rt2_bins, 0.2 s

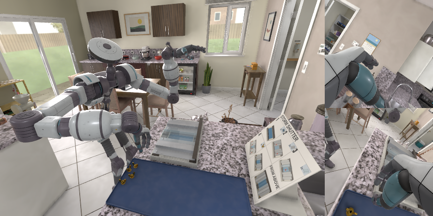R 606 -255 112, 6 -7 -100, -15 99 -8, 26, tips 22 34 154, 34 80 155, 9 81 155. L 654 373 563, 90 -35 -24, -42 -85 -33, 119, tips 21 14 152, 30 -130 154, 6 -130 154. Base. Camera 1141 -798 731, -52 74 -44, 83 55 -5

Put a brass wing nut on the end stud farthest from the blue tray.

0 121 101 120 125 133 125 232 128 133 126 128 126 127 128 126 127 128 128 128 128 128 128 0 128 128 128 128 128 128 128 128 128 128 128 128
